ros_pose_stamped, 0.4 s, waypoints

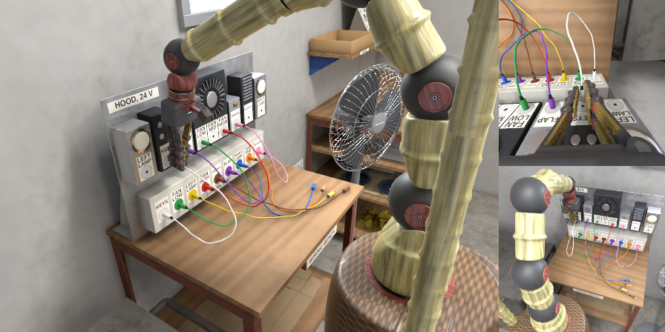R 616 87 236, 19 0 -98, 1 100 1, 11. Camera -63 692 679, 53 -71 -47, -81 -58 -4
pose: {position: {x: 0.6156, y: 0.0869, z: 0.2361}, orientation: {x: 0.003, y: 0.995, z: 0.002, w: 0.096}}
gripper: {position: 0.0113}

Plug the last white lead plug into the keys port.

pose: {position: {x: 0.6264, y: 0.0869, z: 0.2365}, orientation: {x: 0.002, y: 0.995, z: 0.003, w: 0.098}}
gripper: {position: 0.0003}
